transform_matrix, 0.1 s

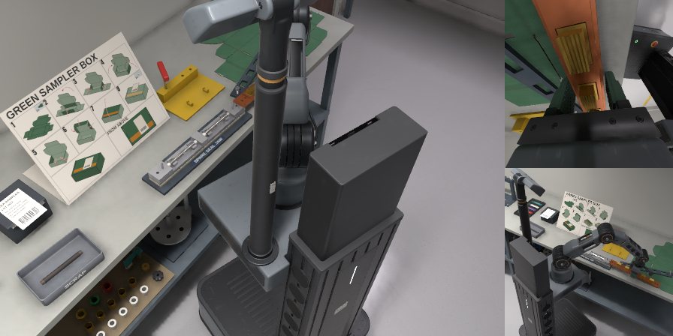R 476 -282 31, -5 12 -99, -95 -32 1, 50. Base. Camera -544 569 1168, 50 -38 -77, -59 -81 2
matrix: 0.319 -0.947 -0.047 0.476 -0.939 -0.323 0.117 -0.282 -0.126 0.007 -0.992 0.031; gripper: 0.050
base: 0.000 0.000 0.000

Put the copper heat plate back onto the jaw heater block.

matrix: 0.319 -0.947 -0.047 0.476 -0.939 -0.322 0.117 -0.282 -0.126 0.006 -0.992 0.031; gripper: 0.015
